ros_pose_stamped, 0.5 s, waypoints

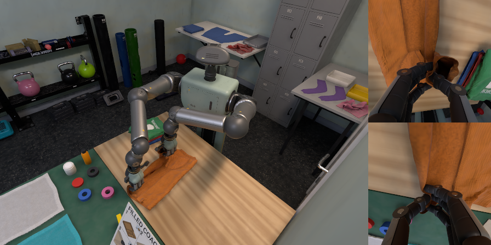R 660 -101 844, 5 -11 -99, 6 99 -11, 0, tips 0 -7 145, 23 -2 144, 0 9 148, -23 -2 144. L 420 -56 909, -8 -18 -98, -24 -95 19, 0, tips 0 6 144, 23 1 144, 0 -11 149, -23 2 144. Base. Camera 1054 408 1824, -65 -37 -66, -52 86 3
right_pose: {position: {x: 0.6603, y: -0.1007, z: 0.8441}, orientation: {x: 0.030, y: 0.998, z: -0.057, w: 0.028}}
right_gripper: {position: 0.0000}
right_thumb: {thumb_x: 0.0000, thumb_y: -0.0070, thumb_z: 0.1447}
right_index: {index_x: 0.0230, index_y: -0.0016, index_z: 0.1437}
right_middle: {middle_x: 0.0000, middle_y: 0.0092, middle_z: 0.1483}
right_ring: {ring_x: -0.0230, ring_y: -0.0023, ring_z: 0.1438}
left_pose: {position: {x: 0.4196, y: -0.0557, z: 0.9090}, orientation: {x: 0.987, y: -0.124, z: -0.027, w: 0.093}}
left_gripper: {position: 0.0000}
left_thumb: {thumb_x: 0.0000, thumb_y: 0.0058, thumb_z: 0.1441}
left_index: {index_x: 0.0230, index_y: 0.0013, index_z: 0.1440}
left_middle: {middle_x: 0.0000, middle_y: -0.0111, middle_z: 0.1486}
left_ring: {ring_x: -0.0230, ring_y: 0.0019, ring_z: 0.1440}
base: {forward: 0.0000, left: 0.0000, turn_left: 0.000}

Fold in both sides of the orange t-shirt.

right_pose: {position: {x: 0.6616, y: -0.0918, z: 0.8424}, orientation: {x: 0.033, y: 0.995, z: -0.084, w: 0.036}}
right_thumb: {thumb_x: 0.0000, thumb_y: 0.0047, thumb_z: 0.1389}
right_index: {index_x: 0.0230, index_y: -0.0022, index_z: 0.1434}
right_middle: {middle_x: 0.0000, middle_y: -0.0027, middle_z: 0.1439}
right_ring: {ring_x: -0.0230, ring_y: -0.0028, ring_z: 0.1436}
left_pose: {position: {x: 0.4268, y: -0.0155, z: 0.8922}, orientation: {x: 0.969, y: -0.203, z: -0.041, w: 0.137}}
left_thumb: {thumb_x: 0.0000, thumb_y: -0.0054, thumb_z: 0.1390}
left_index: {index_x: 0.0230, index_y: 0.0020, index_z: 0.1436}
left_middle: {middle_x: 0.0000, middle_y: 0.0020, middle_z: 0.1441}
left_ring: {ring_x: -0.0230, ring_y: 0.0023, ring_z: 0.1438}
